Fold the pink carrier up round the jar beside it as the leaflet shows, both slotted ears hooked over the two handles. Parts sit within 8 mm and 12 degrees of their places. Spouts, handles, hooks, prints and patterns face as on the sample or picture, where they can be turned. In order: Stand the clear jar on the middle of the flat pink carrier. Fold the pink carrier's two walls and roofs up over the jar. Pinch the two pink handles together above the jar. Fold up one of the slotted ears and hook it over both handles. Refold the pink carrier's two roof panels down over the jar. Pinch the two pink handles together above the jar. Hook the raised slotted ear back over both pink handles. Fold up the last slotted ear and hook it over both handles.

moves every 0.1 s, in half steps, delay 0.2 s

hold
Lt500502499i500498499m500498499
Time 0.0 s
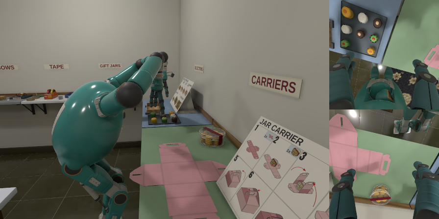C515 R491561487500600499465501594126t500425646i512574647m488574647e469532422 L497558575500600500536500407126t500575645i512426647m488426647e455514635

Lt500510494i500490495m500490495
Lt500519488i500480489m500480489
Lt500523483i500475484m500475484
Lt500519485i500480486m500480486
hold
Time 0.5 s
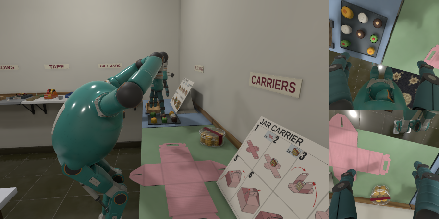C515 R491561487500600499465501594126t500425646i512574647m488574647e469532422 L497558575500600500536500407126t500591636i512410638m488410638e455514635

hold
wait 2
B500499500
B498496499
B496493497
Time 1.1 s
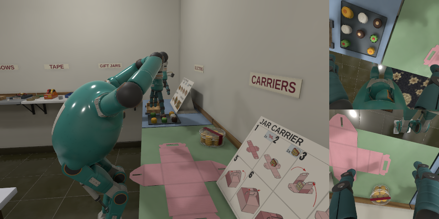C515 R491561487500600499465501594126t500425646i512574647m488574647e469532422 L497558575500600500536500407126t500602626i512398629m488398629e455514635

B495489495
B493486494
B491482493
B490479491
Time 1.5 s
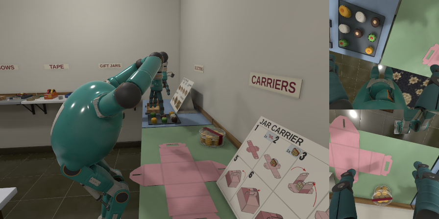C515 R490561482500600499466501594126t500425646i512574647m488574647e467532416 L497558571500600500535500406126t500602626i512398629m488398629e456514630

B488476490
B487473489
B486471488
B484469487
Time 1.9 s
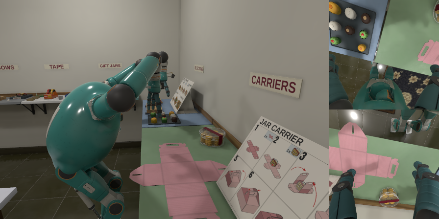C515 R487561469500600499468501595126t500425646i512574647m488574647e462532403 L497558557500600500533500405126t500602626i512398629m488398629e457514616

B483467486
B483465486
B482463485
B481462485
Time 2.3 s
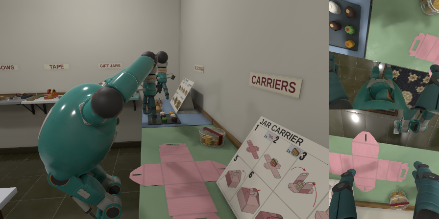C515 R482561450500600499472501596126t500425646i512574647m488574647e455532384 L496558538500600500529500404126t500602626i512398629m488398629e459514598

B481462484
B481462484
B481461484
B481462484
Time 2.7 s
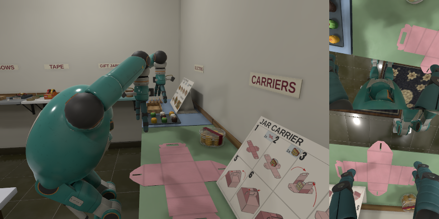C515 R476561427500600499477501597126t500425646i512574647m488574647e445532363 L494558514500600500524500403126t500602626i512398629m488398629e459514576

B481462484
B482463485
B482465486
B483467486
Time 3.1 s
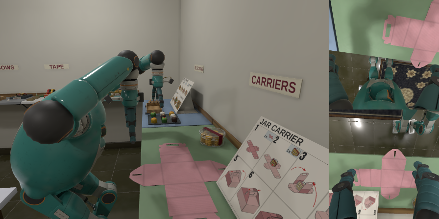C515 R469561405500600499481501598126t500425646i512574647m488574647e435532342 L490558491500600500519500402126t500602626i512398629m488398629e459514555

B484468487
B486470488
B487473489
B488476490
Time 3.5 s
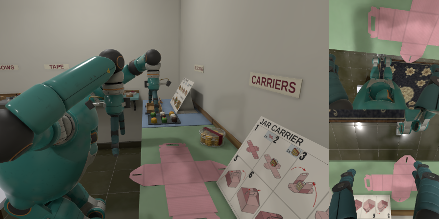C515 R461561386500600499485501599126t500425646i512574647m488574647e426532325 L486558471500600500515500401126t500602626i512398629m488398629e458514536

B489479491
B491482492
B493485494
B495488495
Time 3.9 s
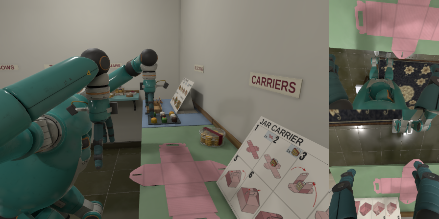C515 R456561372500600499488501599126t500425646i512574647m488574647e418532314 L483558457500600500513500401126t500602626i512398629m488398629e457514524

B496492497
B498496498
hold
hold
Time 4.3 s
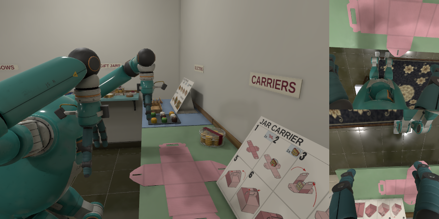C515 R453561366500600499490501599126t500425646i512574647m488574647e416532309 L482558451500600500511500401126t500602626i512398629m488398629e457514519

hold
hold
hold
R500496500 L500494500e503502500
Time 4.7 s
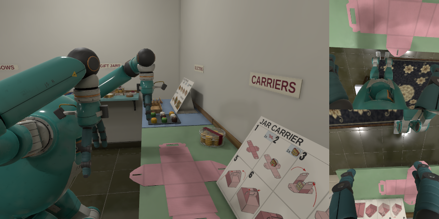C515 R453561367500600499490501599126t500425646i512574647m488574647e416532310 L482558451500600500511500401126t500602626i512398629m488398629e457514519

R499482502e503488500 L498480499e511508499
R497464500500500497500e503474500 L497462500500500497500e514504496
R498450499e499462502 L497450500e509492492
R498450499e496456502 L498452499e506488489
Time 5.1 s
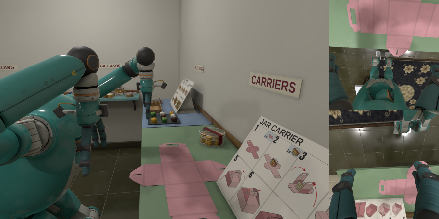C515 R453558367500600499490501599126t500425646i512574647m488574647e416529310 L482555451500600500511500401126t500602626i512398629m488398629e458515519

R500462500e493456502 L500462500e506490489
R503476500500500503500e490456500 L503480500500500503500e504494493
R503494500e493472499 L504500501e505504497
Re503492497
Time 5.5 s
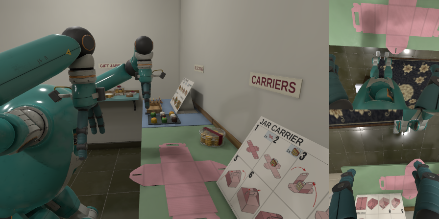C515 R453548366501600499490501599126t500425646i512574647m488574647e415520310 L481545451501600500511500401126t500602626i512398629m488398629e459512517

R502504501
hold
hold
E552500
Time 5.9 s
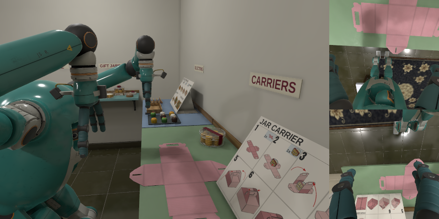C515 R453549367500600499490501599126t500425646i512574647m488574647e415519310 L482546451500600500511500401126t500602626i512398629m488398629e460513517

hold
hold
hold
hold
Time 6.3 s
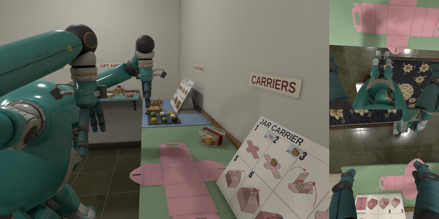C515 R453549367500600499490501599126t500425646i512574647m488574647e415519310 L482546451500600500511500401126t500602626i512398629m488398629e460513517

hold
E505502
E524510
E555523
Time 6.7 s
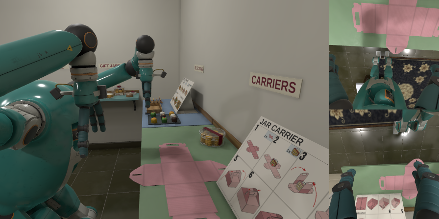C515 R453548367500600499490501599126t500425646i512574647m488574647e415519310 L482546451500600500511500401126t500602626i512398629m488398629e460513517

E587536
E608544
E609545
E591538
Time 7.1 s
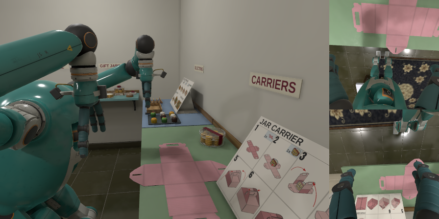C515 R453548367500600499490501599126t500425646i512574647m488574647e415519310 L482546451500600500511500401126t500602626i512398629m488398629e460513517

E557524
hold
hold
hold
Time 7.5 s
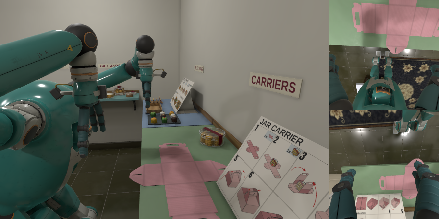C515 R453548367500600499490501599126t500425646i512574647m488574647e415519310 L482546451500600500511500401126t500602626i512398629m488398629e460513517

hold
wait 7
Re506504496
R500500498
hold
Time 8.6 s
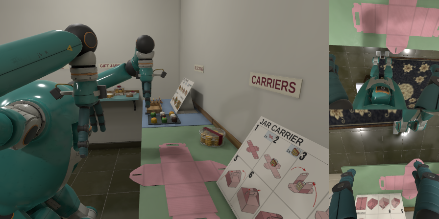C515 R453548367500600499490501599126t500425646i512574647m488574647e415519310 L482546451500600500511500401126t500602626i512398629m488398629e460513517

Re510508499
hold
hold
R503508508506518502500t500502500i500498500m500498500e510516497 L515504509500502498500t500497502i500502502m500502502e497496508
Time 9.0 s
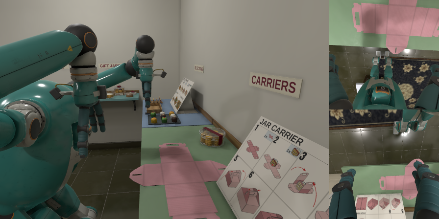C515 R453549366500600499490501599126t500425646i512574647m488574647e416520310 L482546451500600500511500401126t500602626i512398629m488398629e460513517

R505520514512536503500t500511500i500489500m500489500 L529508520500502496500t500489509i500512507m500512507e491490519
R509528519518552507500t500512500i500488500m500488500 L544512531500502494500t500497501i500502501m500502501e486480525
R512536523523562511500t500511500i500489500m500489500 L554514537499502490500t500490507i500508506m500508506e488488527
R512538525523568513500t500508499i500490499m500490499 L559516538499504490500t500495504i500503501m500503501e494502524
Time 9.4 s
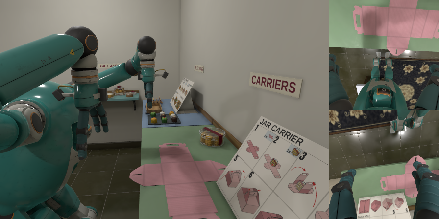C515 R454551369499600506507495600119t500431646i512567647m488567647e418526308 L486547454502600500510500401126t500597630i512404633m488404633e458511520

R512540525523570517500t500506500i500489500m500489500 L559522540499504490500t500498503i500504502m500504502
R514538527523570519500t500505500i500489500m500489500 L561518540499504488500t500498502
R512540527524570523500t500506500i500488500m500488500 L559522542499502490500t500498502i500503502m500503502
R512538525524568525500t500507500i500489500m500489500 L559520540499502490500t500490506i500507504m500507504
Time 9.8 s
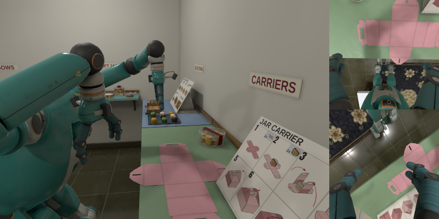C515 R457560375496597524556482581095t500442646i512554647m488554647e419536306 L499551462510600499507498400126t500592634i512408635m488408635e457513525

R512540525524566529500t500508500i500489500m500489500 L557522540501504488500t500499501i500502501m500502501
R512540525522564533500t500508500i500488500m500488500 L557524538501504488500i500501501m500501501
R512540527520564535500t500509500i500488500m500488500e490544497 L557526538499504490500
R512540527521562539500t500509500i500488500m500488500 L559526538499502490500
